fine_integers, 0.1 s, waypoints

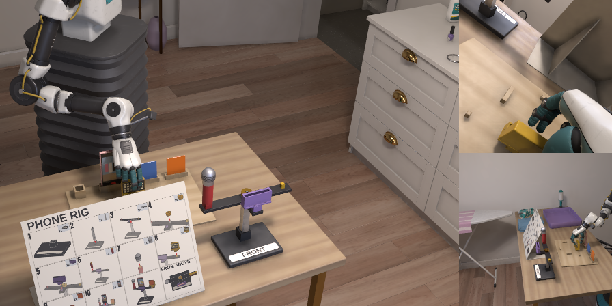R 310 -383 78, 0 0 -100, 65 -76 -1, 36, tips 15 21 125, 24 72 125, 6 72 125, -10 40 66, -22 39 59. Base. Camera 1054 -1870 1373, -23 78 -58, 94 32 5
31002,-38304,7840,-29412,-10904,28,3617,1503,2115,12452,2355,7237,12500,588,7227,12537,-982,4008,6590,-2150,3882,5943,0,0,0

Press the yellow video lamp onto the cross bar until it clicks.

30982,-38323,7778,-29449,-10914,-91,2973,1503,2715,12452,2355,6837,12500,588,6727,12537,-988,4020,6547,-2108,3898,5913,-78,-51,-10
